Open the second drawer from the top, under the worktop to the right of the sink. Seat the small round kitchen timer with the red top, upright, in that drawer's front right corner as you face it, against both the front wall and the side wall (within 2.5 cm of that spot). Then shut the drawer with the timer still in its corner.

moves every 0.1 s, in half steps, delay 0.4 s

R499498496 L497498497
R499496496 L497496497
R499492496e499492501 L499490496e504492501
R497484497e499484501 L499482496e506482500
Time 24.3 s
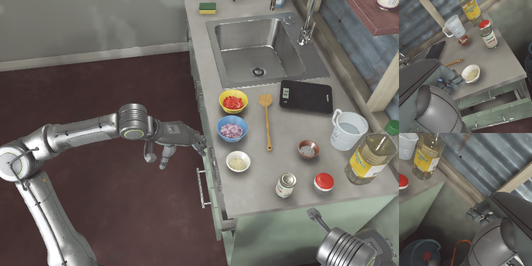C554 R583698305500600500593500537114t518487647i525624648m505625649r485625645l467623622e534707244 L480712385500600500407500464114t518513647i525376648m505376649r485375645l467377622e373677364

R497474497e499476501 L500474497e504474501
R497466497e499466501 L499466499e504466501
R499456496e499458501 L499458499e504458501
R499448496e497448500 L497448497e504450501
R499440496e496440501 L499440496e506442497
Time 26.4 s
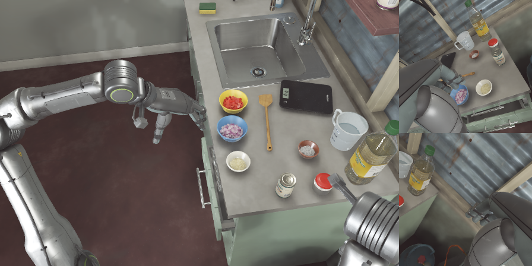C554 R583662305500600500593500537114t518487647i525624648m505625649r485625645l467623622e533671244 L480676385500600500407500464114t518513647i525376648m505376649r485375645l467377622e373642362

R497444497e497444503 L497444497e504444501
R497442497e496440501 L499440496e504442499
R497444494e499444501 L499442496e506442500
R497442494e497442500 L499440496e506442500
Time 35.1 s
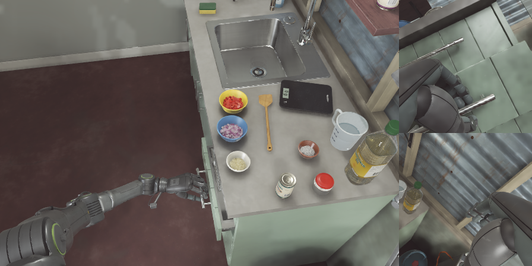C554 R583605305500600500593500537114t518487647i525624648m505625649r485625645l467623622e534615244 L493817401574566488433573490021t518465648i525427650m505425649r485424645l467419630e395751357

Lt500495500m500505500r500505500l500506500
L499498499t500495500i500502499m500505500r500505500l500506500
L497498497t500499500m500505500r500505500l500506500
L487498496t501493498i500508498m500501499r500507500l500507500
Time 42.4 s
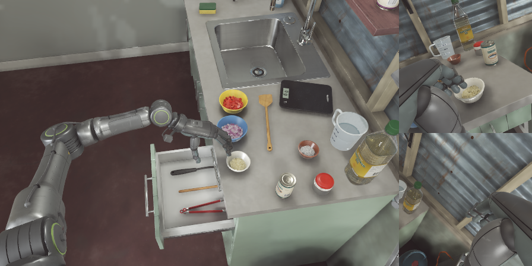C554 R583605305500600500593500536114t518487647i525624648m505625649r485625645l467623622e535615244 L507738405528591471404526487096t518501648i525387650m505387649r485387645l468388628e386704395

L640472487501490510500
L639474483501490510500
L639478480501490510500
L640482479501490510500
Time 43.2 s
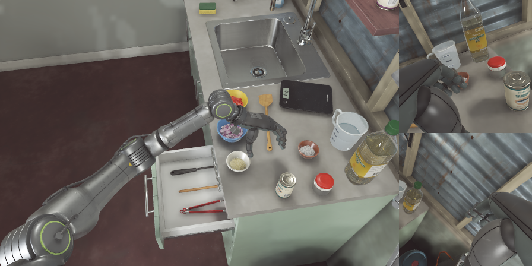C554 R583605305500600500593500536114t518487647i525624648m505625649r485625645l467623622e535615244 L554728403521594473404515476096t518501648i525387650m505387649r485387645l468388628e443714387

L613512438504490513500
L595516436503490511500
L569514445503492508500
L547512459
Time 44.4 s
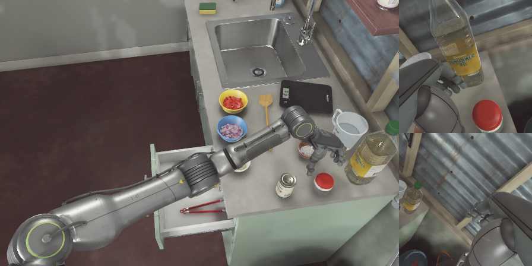C554 R583605305500600500593500536114t518487647i525624648m505625649r485625645l467623622e534615245 L598730386509596475407500464096t518501648i525387650m505387649r485387645l468388628e491699361

hold
hold
L497496494
hold
hold
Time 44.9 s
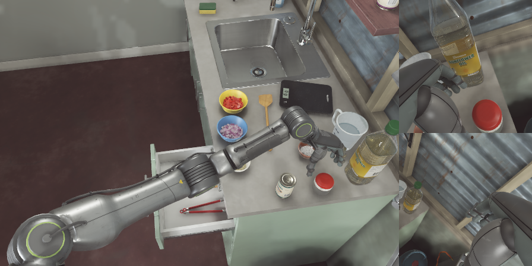C554 R583605305500600500593500536114t518487647i525624648m505625649r485625645l467623622e534615244 L598730386509596475407500464096t518501648i525387650m505387649r485387645l468388628e491699361

hold
L497510492t500499500m500501500r500502500l499502501
L500524486t500496500i500503500m500505500r500505500l500505502
L501546476r500505500
L504558470t500496500i500503500m500505500r500505500l500503501
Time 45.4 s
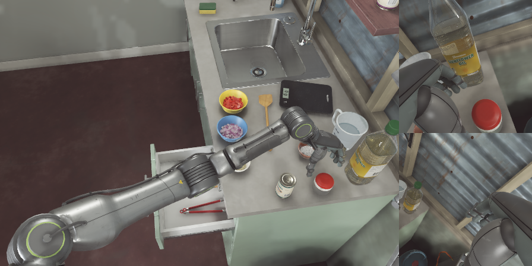C554 R583605305500600500593500537114t518487647i525624648m505625649r485625645l467623622e534615244 L598730386509596475407500464096t518501648i525387650m505387649r485387645l468388628e490700361

L506562469t500496500i500503500m500504500r500504500
L504558473t500496500i500503500
L503548477i500503500m500502500
L500538483i500503500
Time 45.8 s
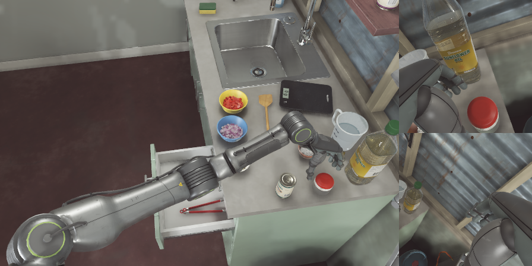C554 R583605305500600500593500537114t518487647i525624648m505625649r485625645l467623622e534615244 L598735384509596475407500464089t518498648i525390650m505391649r485391644l468392629e490702360

L499522487t500495500i500502500m500502500
Lt500499500i500499500m500501500
L499500493t500499500i500499500
Lt500502500i500501500m500499500
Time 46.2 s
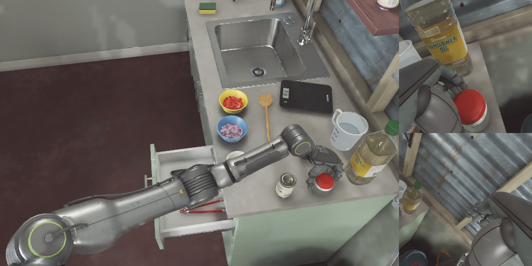C554 R583605305500600500593500536114t518487647i525624648m505625649r485625645l467623622e534615244 L599745380509596475407500464082t518494648i525393650m505395649r485395644l468395630e490707356

hold
hold
Lt500497500i500501500m500504500r500504500l499501500
Lt500493500i500504500m500508500r500507500l499505500
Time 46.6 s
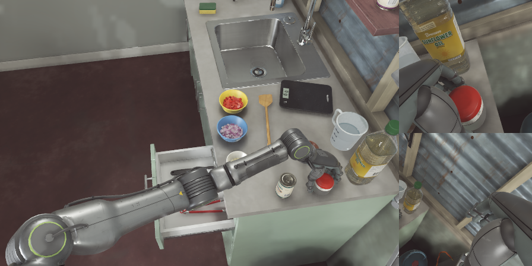C554 R583605305500600500593500537114t518487647i525624648m505625649r485625645l467623622e534615244 L599748379509596475407500464079t518492648i525393650m505396649r485395644l468395630e490709355

Lt500490500i500508500m500511500r500510500l500507499
Lt500489500i500510500m500511500r500511500l499505498
Lt500490500i500511500m500511500r500511500
Lt500490500i500511500m500511500r500511500l499504499
Lt500503500i500511500m500500499r500511500l500507500
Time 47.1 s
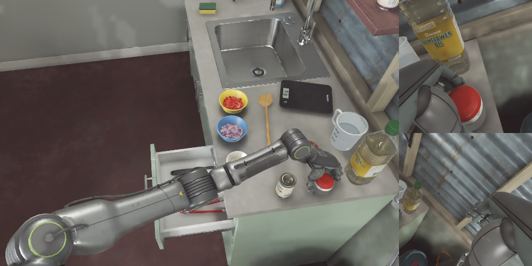C554 R583605305500600500593500537114t518487647i525624648m505625649r485625645l467623622e534615244 L599748379509596475407500464072t518488648i525397650m505401649r485400644l468401632e490709355

Lt500490498i500504499m500502498r500501500l500506500
Lt501477496i500507498m500504498
Lt502465492i500511497m500508498
L497490497t502470494i500514498
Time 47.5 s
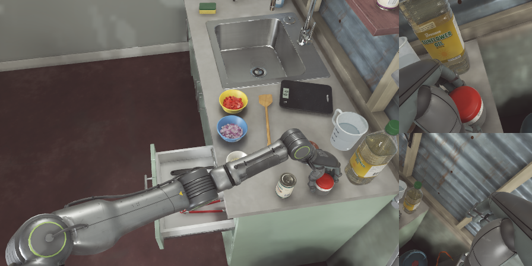C554 R583605305500600500593500536114t518487647i525624648m505625649r485625645l467623622e534615244 L599748379509596475407500464056t518483649i525408650m505410650r485414645l467406630e490709355

L497480497t502471494i499518497m500513498r500502500l500502500
L497464497
L496442496m501513497
L493428496
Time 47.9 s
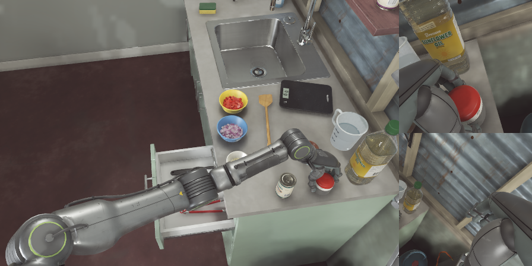C554 R583605305500600500593500536114t518487647i525624648m505625649r485625645l467623622e534615244 L599748379509596475407500464054t518480648i525407649m505408649r485413645l467411630e490709355

L489424497
L486432497
L489446497
L492464497
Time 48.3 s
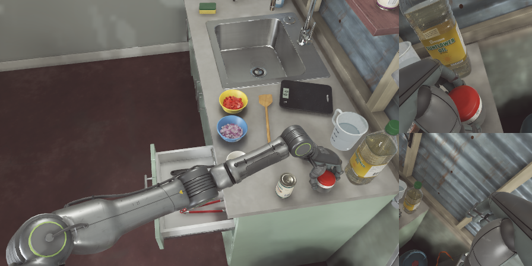C554 R583605305500600500593500537114t518487647i525624648m505625649r485625645l467623622e534615244 L599742379509596475407500464054t519480648i525407649m504408650r485415645l467413630e490708356

L496480496
L496490496
hold
hold
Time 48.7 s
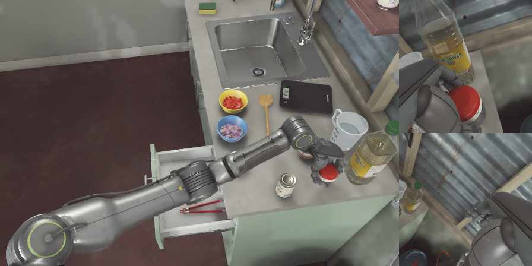C554 R583605305500600500593500536114t518487647i525624648m505625649r485625645l467623622e534615244 L597732379510596476407500463054t519480648i525407649m505409649r485415645l467413630e490705358

hold
L487486501500504500500
L475474509500508500500
L452456517500512500500
L429444523500518500500
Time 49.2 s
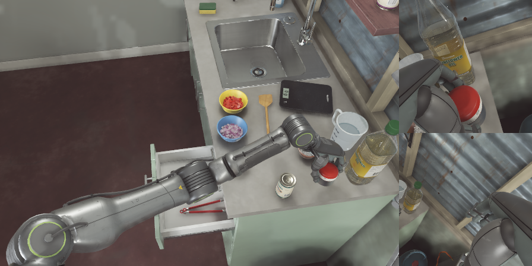C554 R583605305500600500593500536114t518487647i525624648m505625649r485625645l467623622e534615244 L597731379509596475407500464054t519480648i525407649m505409649r485415645l467413630e490705359

L402438524500522500500
L383440524500528500500
L369450519500530500500
L361464514500530500500
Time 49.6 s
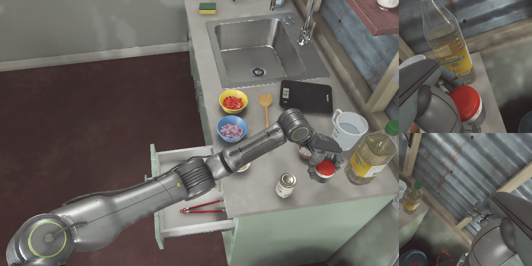C554 R583605305500600500593500537114t518487647i525624648m505625649r485625645l467623622e534615244 L593727381508596475405500468054t519480648i525407649m505409649r485415645l467413630e488704361

L356482509500530500500
L356498506499528501500
L354512502499528501500
L356522497499528501500
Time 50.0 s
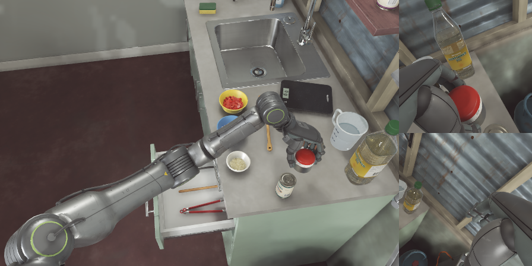C554 R583605305500600500593500537114t518487647i525624648m505625649r485625645l467623622e534615244 L574718385505597475402501482054t519480648i525407649m505409649r485415645l467413630e476706372

L357532493499528501500t500471494
L360540490499528501500
L363548488497528503500
L366554485497528503500
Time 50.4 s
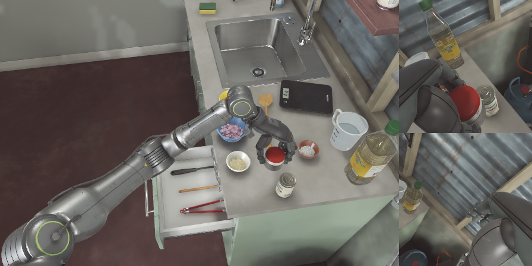C554 R583605305500600500593500537114t518487647i525624648m505625649r485625645l467623622e534615244 L550718386502597475400501498054t519480648i525407649m505409649r485415645l467413630e456710384

L368560482497526503500
L371566479497526503500
L376572480497526503500
L378578480499526504500
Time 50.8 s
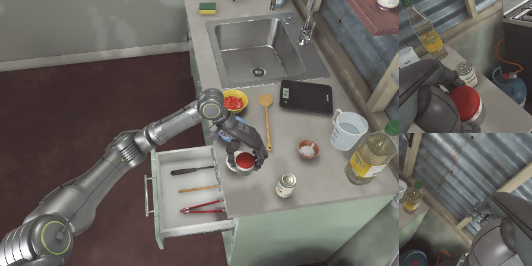C554 R583605305500600500593500537114t518487647i525624648m505625649r485625645l467623622e534615244 L527725385498597475401501514054t518480648i525408649m505409649r485415645l467413630e432712391

L384584483500526503500
L390590486500526500500
L397598490500526500500
L405606490500526500500
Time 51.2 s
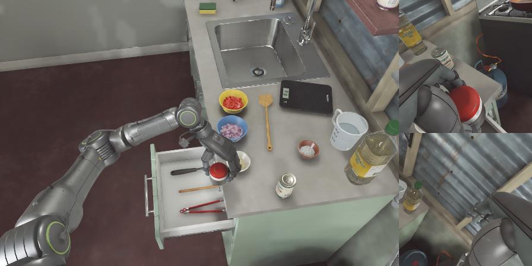C554 R583605305500600500593500537114t518487647i525624648m505625649r485625645l467623622e534615244 L506737383493597475404500529054t518480648i525408649m505409649r485415645l467413630e410713393

L415614492500524500500
L425620493501524501500
L434624493501524501500
L441628492500524500500
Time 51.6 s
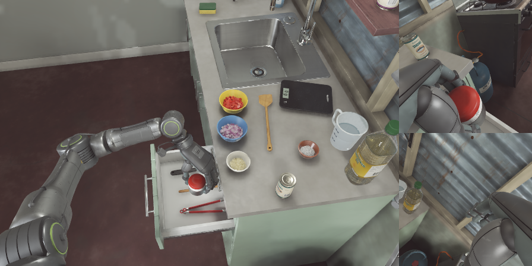C554 R583605305500600500593500537114t518487647i525624648m505625649r485625645l467623622e534615244 L488752381489597477410500543054t518480648i525408649m505409649r485415645l467413630e392714391

L449630489500524500500
L453632487500524500500
L459630487500522500500
L463628486500520500500
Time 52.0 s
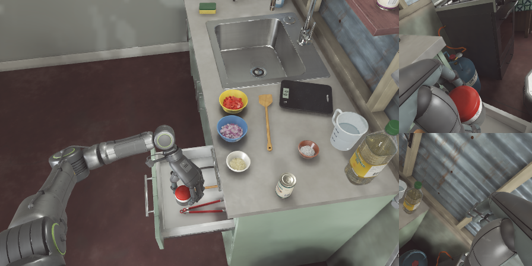C554 R583605305500600500593500537114t518487647i525624648m505625649r485625645l467623622e534615244 L476773380486597479417500555054t518480648i525408649m505409649r485415645l467413630e384722384

L470620484501514501500
L477608483t502471494m501513496
L486586486
L491564489
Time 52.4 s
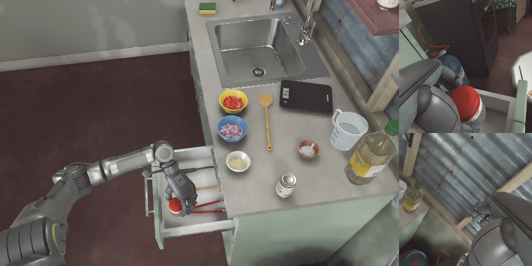C554 R583605305500600500593500537114t518487647i525624648m505625649r485625645l467623622e534615244 L468796379483596480425501566054t518480648i525408649m505409649r485415645l467413630e385734375

L496544493
L497530494
L499516496
hold
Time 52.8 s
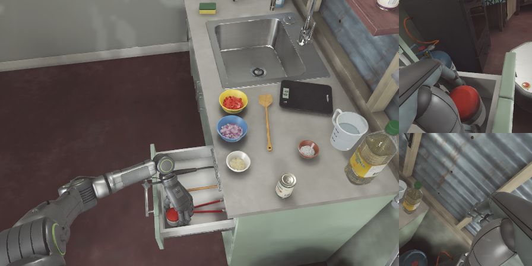C554 R583605305500600500593500537114t518487647i525624648m505625649r485625645l467623622e534615244 L464814377482596481428500569054t518480648i525408649m505409649r485415645l467413630e388743367

hold
hold
hold
hold
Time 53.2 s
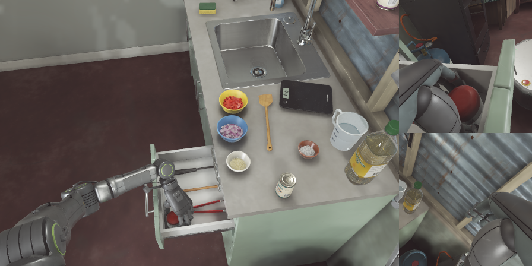C554 R583605305500600500593500536114t518487647i525624648m505625649r485625645l467623622e534615244 L464819376482596481428500569054t518480648i525408649m505409649r485415645l467413630e390745364

L500496500
hold
hold
L501496499
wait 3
L499498499t502478496i499513498m500510497
Lt501492499i500504499m500503499
Lt500501500i500499500m500499500
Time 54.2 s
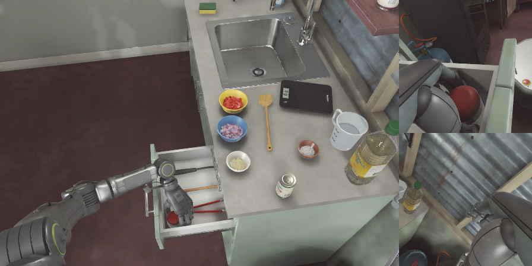C554 R583605305500600500593500537114t518487647i525624648m505625649r485625645l467623622e534615244 L464819376482596481428500569054t518480648i525408649m505409649r485415645l467413630e391745364

Lr500499500l500499500
Lt499500500i500499500m500499500r500498500l500498500
Lt499500500m500499500
Lt500502500i500497500m500497500r500496500l500496500
Lt500507500i500494500m500494500r500491500l500492500
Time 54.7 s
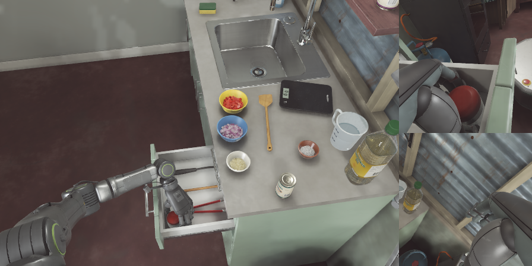C554 R583605305500600500593500537114t518487647i525624648m505625649r485625645l467623622e534615244 L464820376482596481428500569057t519482648i525406649m505408649r485415645l467413630e391745364

Lt500506500r500488500l500489500
Lt500503500i500498500m500497500l501493500
L500496500l500496500
L508492506501500499500t500499500i500501500l500498500
